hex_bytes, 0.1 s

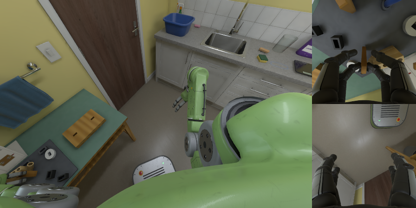R 196 589 378, 0 100 0, -93 0 -36, 126, tips 18 -74 147, 18 74 147, -18 74 147, -18 -74 147. L -746 700 -28, -4 98 17, -97 0 -25, 32, tips 18 24 146, 18 -24 147, -18 -12 147, -18 13 147. Base. Camera 808, 0 84 55, 100 0 0

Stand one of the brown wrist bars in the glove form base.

80080080080080080000080080080080080080080080080080080080077F78B7F180E7FD868BFE800800800800800800800800800800800800800800800
